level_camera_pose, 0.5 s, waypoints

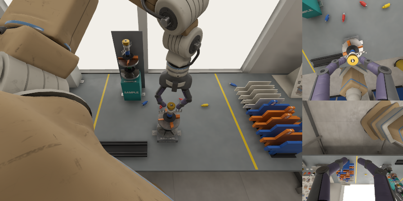R 448 298 -75, 1 97 25, -100 0 5, 24, tips 0 -21 146, 0 20 147. L 69 398 314, 0 100 0, 98 0 -18, 33, tips 0 25 146, 0 -24 147. Base. Head 48 50. Camera 610, 0 77 64, 100 0 0
R612574231501597525400500505024t500500500i500500500 L517599328500600500598500482033t500500500i500500500 B500500500 E500500

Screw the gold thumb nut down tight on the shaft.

Rt500499500 L517599328500600500558500582034
